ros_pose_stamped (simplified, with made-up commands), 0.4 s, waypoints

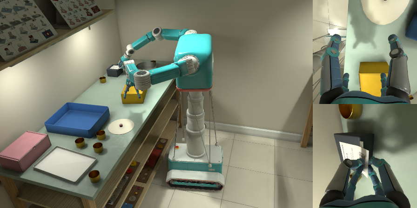R 708 -409 88, 56 -10 -82, -43 81 -40, 9, tips 0 -11 123, 12 0 124, 0 12 124, -13 0 124. L 421 238 169, 0 0 -100, 67 74 0, 126, tips 0 73 124, 73 0 123, 0 -73 123, -72 0 123. Base. Camera -87 1840 1084, 18 -83 -52, -98 -17 -8
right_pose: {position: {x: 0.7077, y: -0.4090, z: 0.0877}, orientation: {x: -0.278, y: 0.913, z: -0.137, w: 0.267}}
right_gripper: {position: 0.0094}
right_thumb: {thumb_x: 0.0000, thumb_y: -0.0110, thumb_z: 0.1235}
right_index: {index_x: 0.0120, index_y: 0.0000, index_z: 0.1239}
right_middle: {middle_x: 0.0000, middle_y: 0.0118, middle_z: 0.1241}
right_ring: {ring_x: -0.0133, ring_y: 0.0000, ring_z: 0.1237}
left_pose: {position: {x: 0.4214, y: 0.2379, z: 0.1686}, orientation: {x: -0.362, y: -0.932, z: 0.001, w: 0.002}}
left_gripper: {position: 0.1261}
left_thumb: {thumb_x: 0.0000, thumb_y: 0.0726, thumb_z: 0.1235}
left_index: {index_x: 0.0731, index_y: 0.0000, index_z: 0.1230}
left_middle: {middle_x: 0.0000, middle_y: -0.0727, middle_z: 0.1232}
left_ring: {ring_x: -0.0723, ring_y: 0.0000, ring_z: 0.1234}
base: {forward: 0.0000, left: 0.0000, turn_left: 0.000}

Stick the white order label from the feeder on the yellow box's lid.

right_pose: {position: {x: 0.7076, y: -0.4086, z: 0.0880}, orientation: {x: -0.278, y: 0.913, z: -0.137, w: 0.266}}
right_gripper: {position: 0.0000}
right_thumb: {thumb_x: 0.0000, thumb_y: -0.0013, thumb_z: 0.1179}
right_index: {index_x: -0.0033, index_y: 0.0000, index_z: 0.1152}
right_middle: {middle_x: 0.0000, middle_y: -0.0043, middle_z: 0.1146}
right_ring: {ring_x: 0.0015, ring_y: 0.0000, ring_z: 0.1152}
left_thumb: {thumb_x: 0.0000, thumb_y: 0.0720, thumb_z: 0.1235}
left_index: {index_x: 0.0730, index_y: 0.0000, index_z: 0.1231}
left_middle: {middle_x: 0.0000, middle_y: -0.0722, middle_z: 0.1227}
left_ring: {ring_x: -0.0724, ring_y: 0.0000, ring_z: 0.1234}
